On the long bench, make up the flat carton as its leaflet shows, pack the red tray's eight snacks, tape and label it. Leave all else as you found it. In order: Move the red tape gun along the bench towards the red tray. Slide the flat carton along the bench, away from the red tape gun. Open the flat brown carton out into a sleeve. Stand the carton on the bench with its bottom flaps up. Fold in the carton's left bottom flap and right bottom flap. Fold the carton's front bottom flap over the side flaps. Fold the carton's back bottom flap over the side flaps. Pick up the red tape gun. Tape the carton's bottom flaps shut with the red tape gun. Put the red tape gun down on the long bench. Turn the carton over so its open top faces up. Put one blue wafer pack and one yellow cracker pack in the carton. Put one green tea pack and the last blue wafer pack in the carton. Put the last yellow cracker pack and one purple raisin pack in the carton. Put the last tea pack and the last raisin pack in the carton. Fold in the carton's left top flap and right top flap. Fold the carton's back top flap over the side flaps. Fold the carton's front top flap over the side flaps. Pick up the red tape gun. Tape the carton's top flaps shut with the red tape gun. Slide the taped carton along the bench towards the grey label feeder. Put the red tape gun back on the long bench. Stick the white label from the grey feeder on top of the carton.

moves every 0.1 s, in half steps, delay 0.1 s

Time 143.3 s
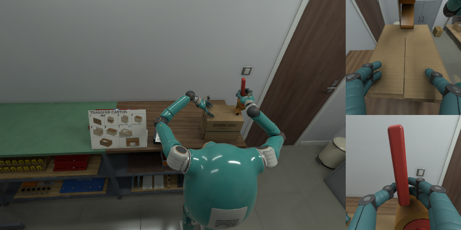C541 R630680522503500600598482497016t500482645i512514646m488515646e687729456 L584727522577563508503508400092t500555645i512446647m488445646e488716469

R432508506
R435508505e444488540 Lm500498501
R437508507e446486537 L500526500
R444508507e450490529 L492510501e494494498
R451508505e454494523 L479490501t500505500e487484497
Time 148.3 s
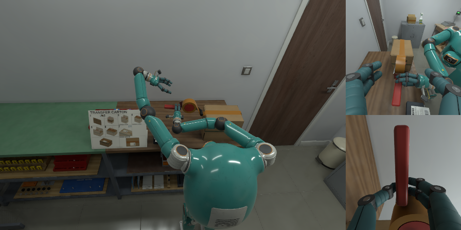C541 R517723524503498600497400499016t500481646i512514646m488513646e589711467 L501677519588547500499500400091t500555646i512446647m488446647e469685457

hold
hold
L524500501499500504500
L552500502500500510500
L576500503502500514500
L589500503502500517500
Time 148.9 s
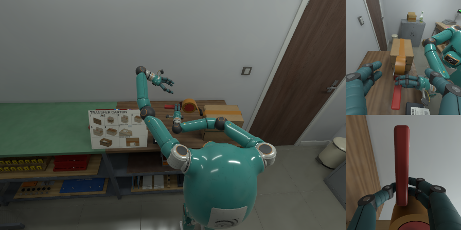C541 R517723524503498600497400499016t500481646i512514646m488513646e589711467 L506677520586550499499500400091t500555646i512446647m488446647e469686457

L600500504500500520500
L608500505500500520500
L609500503501500521500
L609500503501500521500e552472520
L608498505501500521500
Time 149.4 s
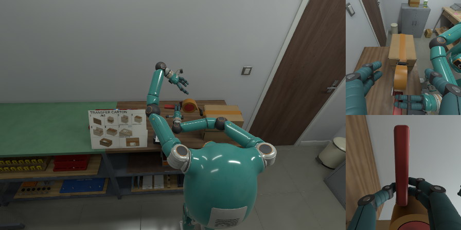C541 R517723524503498600497400499016t500481646i512514646m488513646e589711467 L533677521575566500499501400091t500555646i512446647m488446647e478684462

L608500505501500521500
L609508503501500521500
L607516502503498520500
L600530502503498520500
L596544501503500520500
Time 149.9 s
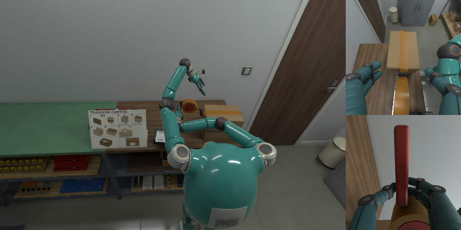C541 R517723524503498600497400499016t500481646i512514646m488513646e589712467 L563680522560580501499501400091t500555646i512446647m488446647e499676468

L586560500502500517500
L578572500501500516500e547516508
L570580498501500516500e544520509
L565582497502500514500e542528507
L560584498501500511500
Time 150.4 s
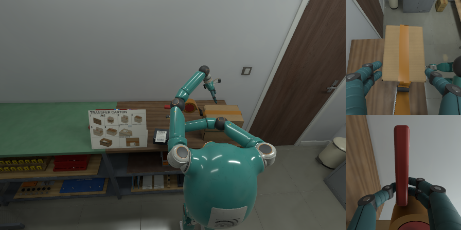C541 R517723524503499600497400499016t500481646i512514646m488513646e589712468 L586697522546589501499502400091t500555646i512446647m488446647e516679471

R501502498500498497500 L553588500501500508500
R506516499494496495500 L540582501501500506500
R510526500491496493500t500530484m500482492 L528574499501500506500
R513526500 L521564499
R514518501498498496500 L514554498
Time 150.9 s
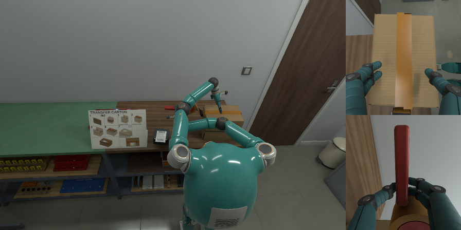C541 R518726524500502600495400502016t500481646i512514646m488513646e592713469 L599720522538592502498503400091t500555646i512446647m488446647e524689473

R516508499 L507542501
R516500499 L506528499
R510500500 L503526500m500501500
L504526501496500502500
Lm500502501
